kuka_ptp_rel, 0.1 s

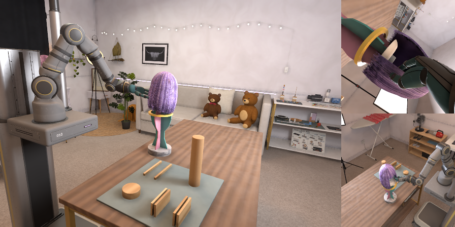R joints -44 20 23 128 55 -68 -113, 394 329 339, 93 -33 -19, 34 94 5, 7, tips 26 46 99, 18 65 105, 4 66 106. Torso joints 584. Base. Camera 957 -585 522, -41 88 -25, 90 43 5

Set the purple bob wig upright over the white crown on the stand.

PTP_REL {A1 -0.15, A2 0.12, A3 0.01, A4 0.61, A5 -0.10, A6 -0.82, A7 0.72}
GRIP(0.0)
